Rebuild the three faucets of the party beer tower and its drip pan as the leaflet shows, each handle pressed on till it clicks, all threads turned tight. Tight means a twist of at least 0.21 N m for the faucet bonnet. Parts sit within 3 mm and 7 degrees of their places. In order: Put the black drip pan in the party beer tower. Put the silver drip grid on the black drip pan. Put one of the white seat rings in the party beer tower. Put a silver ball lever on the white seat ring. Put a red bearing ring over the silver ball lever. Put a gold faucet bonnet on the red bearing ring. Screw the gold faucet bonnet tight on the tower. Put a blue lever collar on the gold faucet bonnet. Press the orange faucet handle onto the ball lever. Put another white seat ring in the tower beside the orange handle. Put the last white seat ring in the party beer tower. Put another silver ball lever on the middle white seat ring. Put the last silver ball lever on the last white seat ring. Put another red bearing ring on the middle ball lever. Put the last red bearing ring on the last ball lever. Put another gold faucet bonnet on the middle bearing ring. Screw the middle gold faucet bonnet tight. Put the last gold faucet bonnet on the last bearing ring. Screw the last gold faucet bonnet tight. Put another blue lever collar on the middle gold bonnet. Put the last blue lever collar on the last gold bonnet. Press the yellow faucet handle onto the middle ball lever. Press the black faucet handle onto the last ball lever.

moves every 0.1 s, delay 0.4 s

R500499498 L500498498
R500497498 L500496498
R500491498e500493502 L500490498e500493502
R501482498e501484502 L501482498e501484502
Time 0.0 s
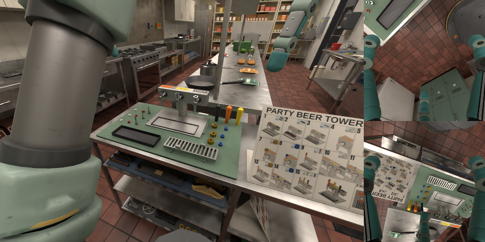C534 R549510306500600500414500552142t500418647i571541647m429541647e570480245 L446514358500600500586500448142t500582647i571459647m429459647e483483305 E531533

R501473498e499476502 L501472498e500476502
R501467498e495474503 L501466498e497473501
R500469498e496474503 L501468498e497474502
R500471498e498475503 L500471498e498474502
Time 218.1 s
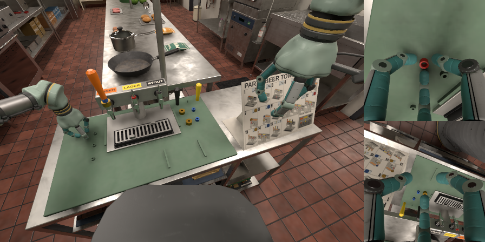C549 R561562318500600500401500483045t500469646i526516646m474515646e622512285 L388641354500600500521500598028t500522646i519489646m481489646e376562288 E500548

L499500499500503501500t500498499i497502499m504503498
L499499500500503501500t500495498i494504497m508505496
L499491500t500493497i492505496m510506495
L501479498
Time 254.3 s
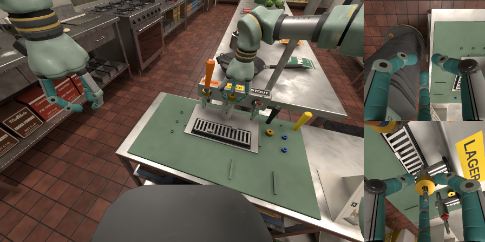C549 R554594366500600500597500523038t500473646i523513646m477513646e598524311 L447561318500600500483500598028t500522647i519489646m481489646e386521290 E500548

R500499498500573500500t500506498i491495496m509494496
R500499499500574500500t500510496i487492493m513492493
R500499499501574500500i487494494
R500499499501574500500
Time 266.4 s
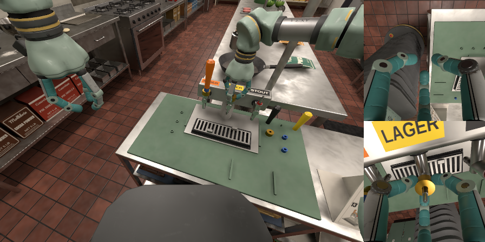C549 R554595366500600500536500407027t500479646i520509646m482511646e598525311 L447561318500600500483500598028t500522647i519489646m481489646e385521290 E500548

R499498498500558500500
R499498498500544500500
R499498498500533500500m516491491
R499498498500529500500
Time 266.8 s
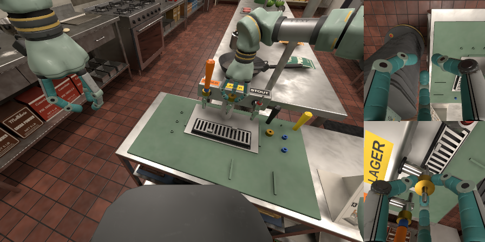C549 R554595366501600500451500413027t500479646i519510646m481511646e598525311 L447561318500600500483500598028t500522647i519489646m481489646e385521290 E500548

R499497498500527500500
R499497498500527500500
R499498498500527500500
R499498498500527500500i479493490m517490491
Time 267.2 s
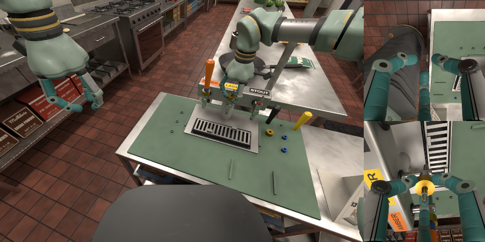C549 R554595366501600500413500450027t500479646i519510646m481511646e598526312 L447561318500600500483500598028t500522647i519489646m481489646e385521290 E500548

R499497498501527500500
R499497498501527500500
R499497498500527500500
R498497498500527501500
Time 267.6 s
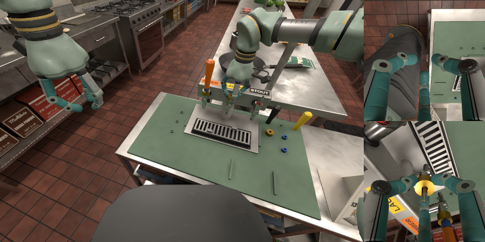C549 R554595366501600499402501480027t500479646i519510646m481511646e598527312 L447561318500600500483500598028t500522647i519489646m481489646e385521290 E500548

R498497498500528501500
R499497498500527500500
R499497498500522500500i478495490
R498497499500515500500
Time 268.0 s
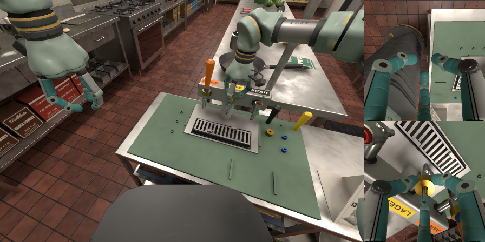C549 R554595366501600499401501512027t500480646i520510646m482512646e598527312 L447561318500600500483500598028t500522647i519489646m481489646e385521290 E500548

R498497499501511500500t500514493i477497490m515486490
R499498499501510500500
R499498499501509500500i479498490m514484490
R499497500500509500500
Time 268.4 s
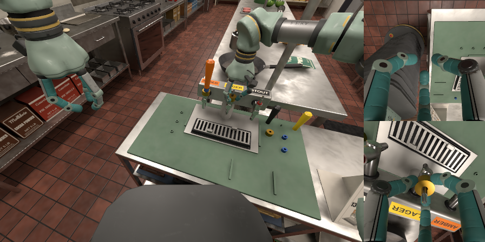C549 R554595366500600499408501540027t500479646i520508646m482513646e598528312 L447561318500600500483500598028t500522647i519489646m481489646e385521290 E500548

R499497500500509500500i478498490m515482489
R500497500500510500500t500515493i477499490
R500497499501510501500t500516493m515481489
R500497499501510501500t500517492i477498489m515481488
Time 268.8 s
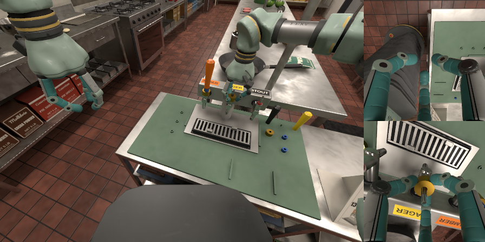C549 R554595366500600499413501550026t500479646i519508646m482514646e599528312 L447561318500600500483500598028t500522647i519489646m481489646e385521290 E500548

R500498499500509500500i477497489m515480488
R500498499500509500500
R500498499500510500500m515479488
R500499499500499500500
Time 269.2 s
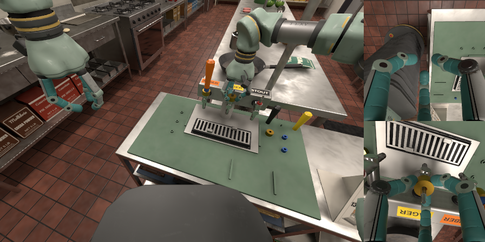C549 R554595366500600499419501559026t500479646i518510646m483514646e599529312 L447561318500600500483500598028t500522647i519489646m481489646e386521290 E500548

hold
Rm514478488
hold
hold
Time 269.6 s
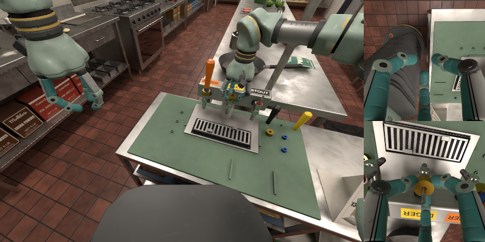C549 R554595366500600499425501567026t500479646i518510646m483514646e599529312 L447561318500600500483500598028t500522647i519489646m481489646e386521290 E500548

Rt500514494i482496492m514482490
R500498499500500500500t500506498i492498497m506493497
R500498499500499500500t500499500i501500500m499500500
R501499499500498500500t500498500i501501500m498501500
R501499499501497500500t500497500i502502500m497501500
R501498498t500497500i503503500m497501500
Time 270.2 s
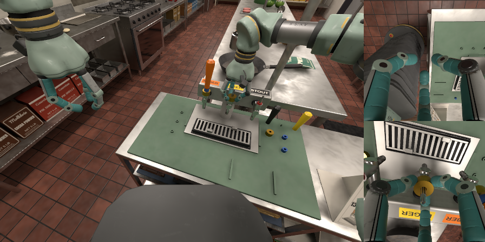C549 R554595366500600499422501562027t500478646i517511646m482513646e599529312 L447561318500600500483500598028t500522647i519489646m481489646e386521290 E500548

R500489498500498500500t500494500i507505500m494502500
R500478498m495501500
R502461498500500500500i505502500
R507449496
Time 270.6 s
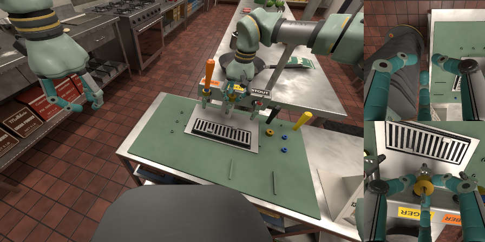C549 R554595366500600499420501560032t500475647i520511646m479514646e599529312 L447561318500600500483500598028t500522647i519489646m481489646e386521290 E500548

R523452489500501500500
R540465481
R555485476500499500500
R562499475500496500500
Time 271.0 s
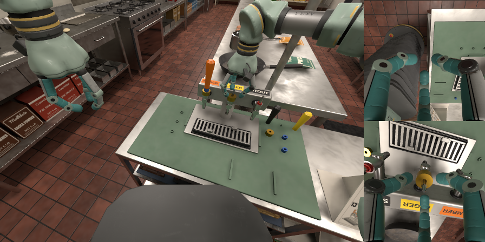C549 R554587366500600499420501559044t500470647i526515646m474515646e598525311 L447561318500600500483500598028t500522647i519489646m481489646e386521290 E500548

R563511477500487500500
R561518479500479500500
R558526481500472500500
R554532484500470500500
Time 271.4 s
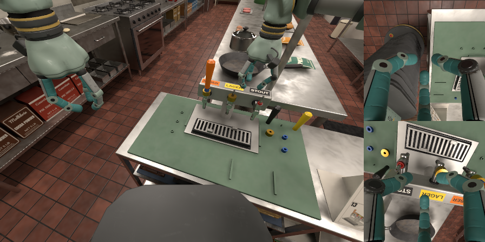C549 R568576361500600499419501559044t500470647i526515646m474515646e606518304 L447561318500600500483500598028t500522647i519489646m481489646e386521290 E500548

R550539487500470500500
R546545491500470500500
R539551496500470500500
R532555501501470500500
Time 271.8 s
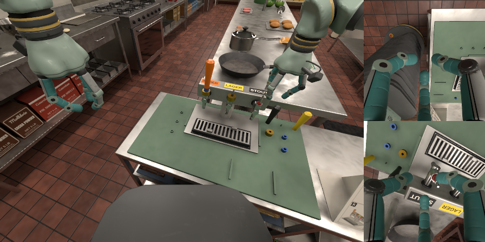C549 R588583354500600500407500538044t500470647i526515646m474515646e621522293 L447561318500600500483500598028t500522647i519489646m481489646e385521290 E500548

R523559506501470500500
R515561510501470500500e496526514
R506559512501472500500e491526519
R500554512501476499500
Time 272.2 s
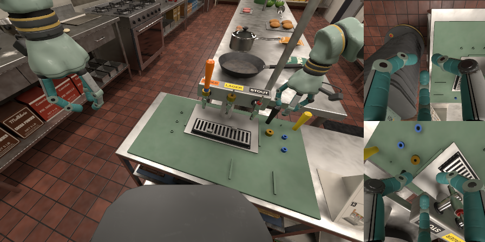C549 R604599352499600499400499503044t500470647i526515646m474515646e630531287 L447561318500600500483500598028t500522647i519489646m481489646e385521291 E500548

R497541508501484499500
R498528504
R499513501
hold
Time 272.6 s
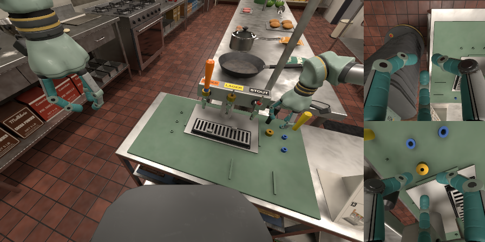C549 R609620355499600500405499468044t500470647i526515646m474515646e630540289 L447561318500600500483500598028t500522647i519489646m481489646e385521290 E500548

hold
hold
hold
hold
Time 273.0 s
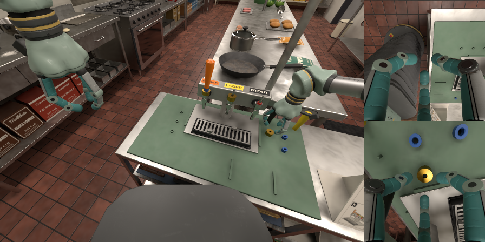C549 R608630357500600500409500459044t500470647i526515646m474515646e628546293 L447561318500600500483500598028t500522647i519489646m481489646e385521290 E500548

hold
R499498499
hold
R498498499
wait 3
R500502498
R500507498
